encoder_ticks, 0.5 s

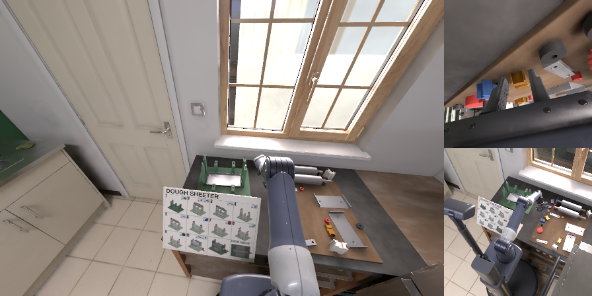R joints 0 80 43 -34 84 -46, 602 -122 34, -35 -56 -75, 85 -53 -1, 35. Torso joints 559. Base. Camera 28 162 798, 78 8 -61, 10 -99 0
2047,2955,2537,1663,3002,1522,35,559,0,0,2048

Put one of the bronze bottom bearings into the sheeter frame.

2048,2957,2537,1664,2997,1530,13,559,0,0,2048
